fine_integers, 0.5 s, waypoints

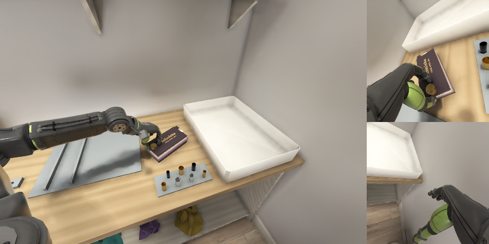R 378 -303 242, 0 0 -100, 100 0 0, 96, tips 15 -12 123, 21 106 124, 4 106 125, -13 107 122, -28 104 102. L 467 331 71, 1 -2 -100, -97 25 -2, 33, tips 16 -23 124, 24 -71 125, 7 -71 125, -10 -40 65, -22 -39 59. Base. Camera 100 34 544, 73 31 -61, 39 -92 0
37813,-30313,24236,22211,22197,18,9600,1495,-1204,12306,2111,10565,12424,395,10633,12532,-1254,10668,12163,-2815,10436,10223,46690,33108,7096,-19260,24807,-344,3297,1563,-2312,12399,2354,-7103,12487,664,-7114,12536,-963,-3998,6538,-2164,-3864,5913,0,0,0

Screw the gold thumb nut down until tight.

37827,-30294,24241,22216,22203,20,9600,1492,-1200,12307,2113,10562,12425,393,10631,12533,-1256,10666,12164,-2816,10434,10224,46706,33044,7044,-27872,13885,-297,3297,1599,-2325,12406,2353,-7109,12485,667,-7133,12542,-963,-4014,6640,-2148,-3867,5929,-12,7,0
